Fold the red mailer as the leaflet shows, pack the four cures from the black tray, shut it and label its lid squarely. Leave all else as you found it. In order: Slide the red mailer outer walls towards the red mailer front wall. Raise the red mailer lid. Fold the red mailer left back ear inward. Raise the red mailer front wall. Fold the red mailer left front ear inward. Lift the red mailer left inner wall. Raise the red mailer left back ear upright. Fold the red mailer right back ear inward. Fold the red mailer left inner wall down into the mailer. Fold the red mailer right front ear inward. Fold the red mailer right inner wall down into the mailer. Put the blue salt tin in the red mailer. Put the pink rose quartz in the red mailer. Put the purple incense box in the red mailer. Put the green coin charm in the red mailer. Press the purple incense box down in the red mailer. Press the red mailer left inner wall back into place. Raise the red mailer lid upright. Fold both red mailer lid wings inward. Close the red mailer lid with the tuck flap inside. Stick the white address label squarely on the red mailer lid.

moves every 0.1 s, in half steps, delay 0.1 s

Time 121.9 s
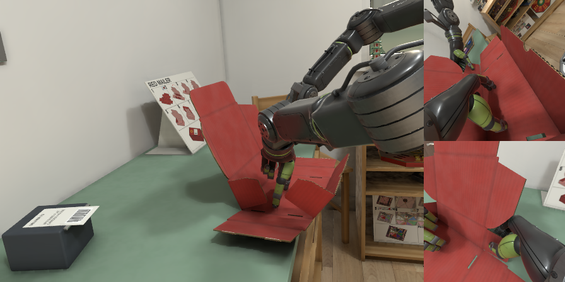C515 R535581492488582444402500522000t515542623i521557625m504551625r490543556l478542551e622501539 L532586445481598511468504405080t514502624i523409625m506405625r490460566l479461559e552523348

R501504497e525538501 Li502493500
R500504496e524540500 Li502492500
Re525544497 Lt501498501i502492499
R500504496e526546494 Lt501498501i502491499
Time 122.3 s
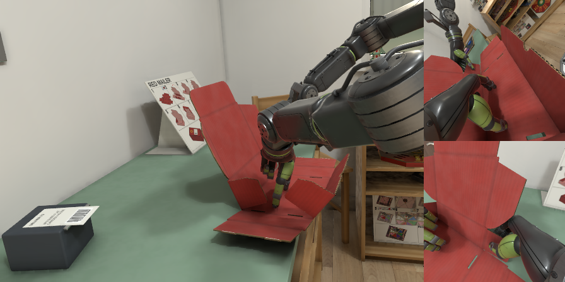C515 R535581493488582444402500522000t514542623i521557625m504551625r490543556l478542551e627509539 L532586445481598511468505405079t515501624i523409626m506405625r490460566l479461559e552523348

Re524548491 Li502490498
Re523548489
R499504494t497523488i499481491e523546487
Re523550483 Li502489498
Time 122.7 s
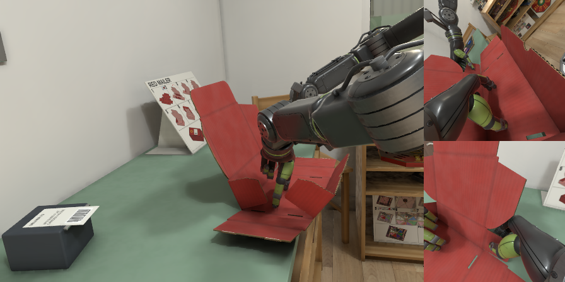C515 R535581493488582444402500522000t514542623i521557625m504551625r490543556l478542551e632518537 L532586445481598510469504405079t515501625i524408626m506405625r490460566l479461559e552523348

Re521550479
R499504494e519550475
Re518552472 Li501488498
R497504493e516552468
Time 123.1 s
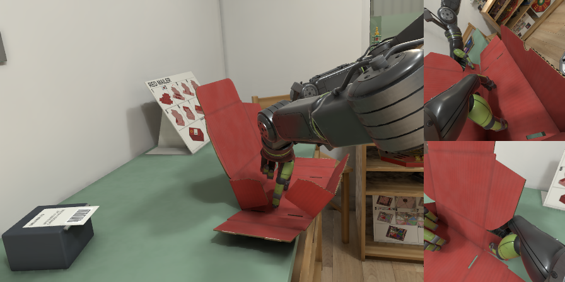C515 R535581493488582444402500522000t514541623i522555625m504551625r490543556l478542551e637528533 L532586445481598510469504405079t515500625i524408626m506405625r490460566l479461559e552523348

R497502493498498501500e514552464
Re512552461 Li502491498
Re511552457 Lt501496501i501502501m500501500
R497502493e508552452 Lt501491501i500508502m500504500r500500498l500500499
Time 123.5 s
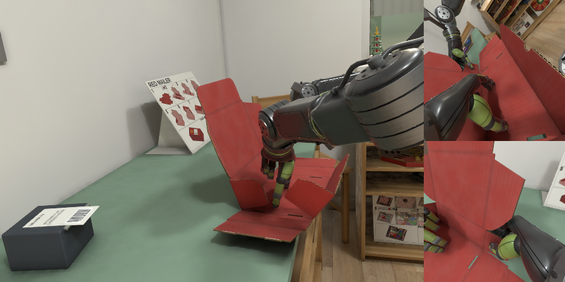C515 R535581493488582444402500521000t514541623i522555625m504551625r490543556l478542551e639539525 L532586445480598508469502405085t515502624i524398624m506406625r490460566l479461559e552523349

Re504550447 Lt501487501i500511502m500506500r500500497l501500497
R497500493e501548442 Lt501484501i500512502m500506500r500500497
R496500491501500502500e498546439 Lt501485501m500503500r500500497l501499497
Re496532455 Lt501487501i500511502m500499500r500500497
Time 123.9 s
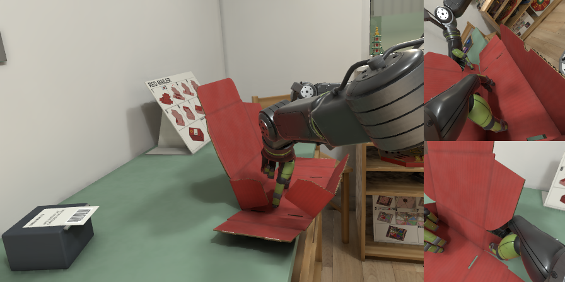C515 R535581493488582444402500522000t513541623i522555625m504551625r490543556l478542551e640548514 L533586445480598509469502405082t514503624i523399624m506412625r490460562l479460556e552523349

R497500493 Lt501490501i500510502r500500497l500500498
Lt501492501i501509501m500497500r500500497l500500498
Lt501493501i501508501m500497500r500499498
Lt501494501i501507501r500499500
